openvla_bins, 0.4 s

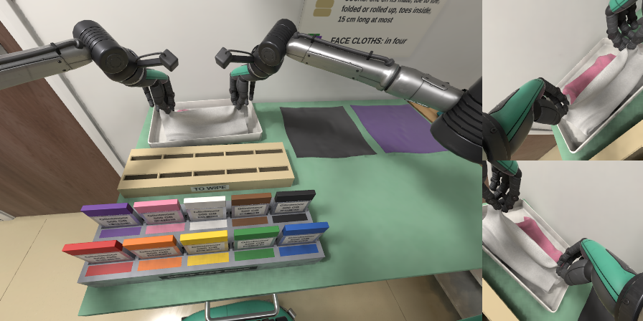R -7 -162 559, -9 65 75, -42 -71 57, 0, tips 16 43 123, 21 57 125, 4 57 125, -13 51 122, -27 53 110. L -204 -141 533, 1 64 77, -8 77 -64, 0, tips 16 -45 122, 23 -56 125, 5 -54 124, -13 -51 122, -27 -53 109. Base. Head -10 38. Camera 1218, 4 -64 -76

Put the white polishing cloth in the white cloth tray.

123 123 155 127 128 128 0 128 128 128 128 128 128 128 128 128 128 128 128 128 128 128 124 123 155 128 128 128 0 128 128 128 128 128 128 128 128 128 128 128 128 128 128 128 128 128 128 128 128
